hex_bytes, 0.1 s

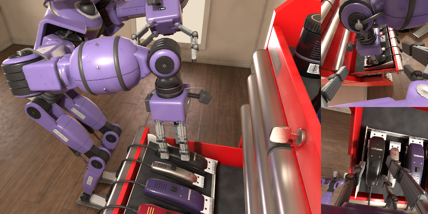R 48 501 496, 14 99 -7, -26 -3 -97, 49. L 19 324 613, 4 63 -77, -98 18 9, 128. Camera 619, 0 60 80, 100 -1 0

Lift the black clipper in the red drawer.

8017FC85C7FC78E8169D88007FF800800800800000
